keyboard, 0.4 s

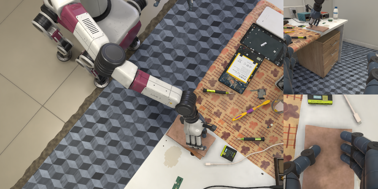R 232 1657 395, 33 86 -39, -45 -21 -87, 34, tips 0 -27 145, 23 25 147, 0 25 147, -23 24 147. L 129 1558 965, -9 7 -99, -99 6 10, 126, tips 0 76 145, 23 -74 147, 0 -74 147, -23 -74 147. Camera 1689, 0 94 34, 100 1 0

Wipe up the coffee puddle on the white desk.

R> a17 r60 w20 z55 thumb 0 -15 0 index 0 17 -1 middle 0 17 -1 ring 0 18 -1
